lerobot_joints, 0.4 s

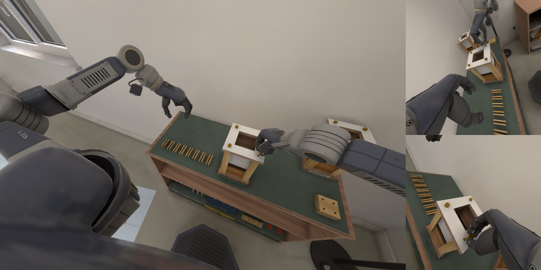R joints 41 97 -93 114 65 -57 53, 460 -52 321, 4 2 -100, 86 52 4, 6, tips 15 35 124, 24 56 125, 5 57 125, -10 43 56, -22 42 51. L joints 78 97 -81 93 124 -73 -48, 445 300 383, 0 0 -100, -48 88 0, 50, tips 15 -14 125, 24 -79 126, 6 -79 125, -10 -40 66, -21 -39 59. Torso joints 675. Base. Camera 104 33 753, 59 27 -76, 41 -91 0
{"right_j1.pos": 40.8, "right_j2.pos": 97.3, "right_j3.pos": -92.8, "right_j4.pos": 114.3, "right_j5.pos": 64.9, "right_j6.pos": -57.0, "right_j7.pos": 52.6, "right_grip.pos": 7, "right_thumb_x.pos": 15.2, "right_thumb_y.pos": 35.0, "right_thumb_z.pos": 124.0, "right_index_x.pos": 24.0, "right_index_y.pos": 56.1, "right_index_z.pos": 125.1, "right_middle_x.pos": 5.0, "right_middle_y.pos": 56.6, "right_middle_z.pos": 125.2, "right_ring_x.pos": -9.7, "right_ring_y.pos": 42.8, "right_ring_z.pos": 55.9, "right_little_x.pos": -22.1, "right_little_y.pos": 41.9, "right_little_z.pos": 50.8, "left_j1.pos": 78.3, "left_j2.pos": 97.1, "left_j3.pos": -80.9, "left_j4.pos": 93.0, "left_j5.pos": 124.2, "left_j6.pos": -72.8, "left_j7.pos": -47.8, "left_grip.pos": 52, "left_thumb_x.pos": 15.1, "left_thumb_y.pos": -14.0, "left_thumb_z.pos": 124.5, "left_index_x.pos": 23.7, "left_index_y.pos": -79.3, "left_index_z.pos": 125.5, "left_middle_x.pos": 6.0, "left_middle_y.pos": -78.9, "left_middle_z.pos": 125.3, "left_ring_x.pos": -9.6, "left_ring_y.pos": -40.4, "left_ring_z.pos": 65.6, "left_little_x.pos": -21.1, "left_little_y.pos": -38.7, "left_little_z.pos": 59.4, "t1.pos": 675.2, "forward.pos": 0.0, "left.pos": 0.0, "turn_left.pos": 0.0}

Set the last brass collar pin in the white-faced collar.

{"right_j1.pos": 40.6, "right_j2.pos": 94.8, "right_j3.pos": -96.2, "right_j4.pos": 114.3, "right_j5.pos": 60.5, "right_j6.pos": -55.1, "right_j7.pos": 54.2, "right_grip.pos": 0, "right_thumb_x.pos": 15.5, "right_thumb_y.pos": 52.0, "right_thumb_z.pos": 118.0, "right_index_x.pos": 22.2, "right_index_y.pos": 48.3, "right_index_z.pos": 122.2, "right_middle_x.pos": 5.0, "right_middle_y.pos": 46.0, "right_middle_z.pos": 119.7, "right_ring_x.pos": -9.8, "right_ring_y.pos": 43.0, "right_ring_z.pos": 55.8, "right_little_x.pos": -21.4, "right_little_y.pos": 41.1, "right_little_z.pos": 51.4, "left_j1.pos": 78.2, "left_j2.pos": 96.9, "left_j3.pos": -81.1, "left_j4.pos": 93.1, "left_j5.pos": 124.0, "left_j6.pos": -72.6, "left_j7.pos": -47.9, "left_grip.pos": 53, "left_thumb_x.pos": 15.3, "left_thumb_y.pos": -14.1, "left_thumb_z.pos": 124.5, "left_index_x.pos": 23.7, "left_index_y.pos": -79.5, "left_index_z.pos": 125.5, "left_middle_x.pos": 5.9, "left_middle_y.pos": -79.8, "left_middle_z.pos": 125.2, "left_ring_x.pos": -9.7, "left_ring_y.pos": -40.7, "left_ring_z.pos": 65.2, "left_little_x.pos": -20.8, "left_little_y.pos": -38.7, "left_little_z.pos": 59.4, "t1.pos": 676.6, "forward.pos": -0.1, "left.pos": 0.0, "turn_left.pos": 0.0}
